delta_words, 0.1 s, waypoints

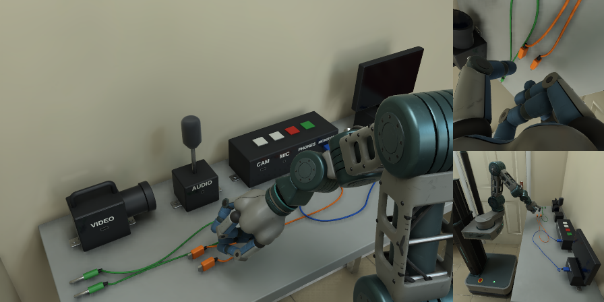R -20 705 622, -64 77 6, 23 27 -94, 24, tips 0 -39 158, -15 0 130, 0 3 153, 22 0 97. Base. Camera 785, -1 60 80, 100 2 0

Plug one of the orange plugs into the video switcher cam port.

R left 3 down 3 near 3 tipaway 1 ccw 2 open 1t500499501i497500497m500500500r501500502 B500500500
